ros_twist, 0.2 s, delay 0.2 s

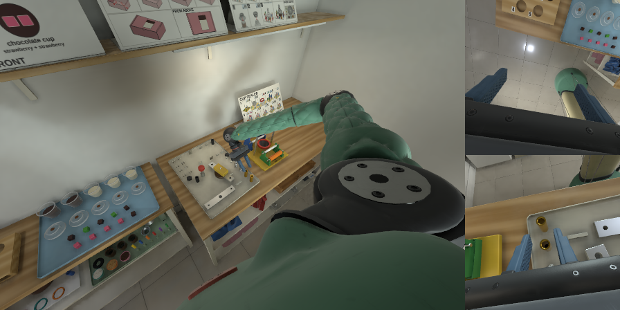R 538 -476 87, -67 -4 -74, -5 100 0, 36. L 625 635 594, 0 0 -100, 0 -100 0, 110. Base. Head -38 47. Camera 124 -47 830, 54 -42 -73, -61 -79 0

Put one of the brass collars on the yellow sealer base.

right_twist: {linear: {x: -0.004, y: 0.002, z: -0.093}, angular: {x: 0.00, y: 0.00, z: 0.00}}
right_gripper: {position: 0.036}
left_twist: {linear: {x: 0.000, y: 0.000, z: 0.000}, angular: {x: 0.00, y: 0.00, z: 0.00}}
left_gripper: {position: 0.110}
cmd_vel: {linear: {x: 0.000, y: 0.000}, angular: {z: 0.00}}
head: {pan: 0.00, tilt: 0.00}
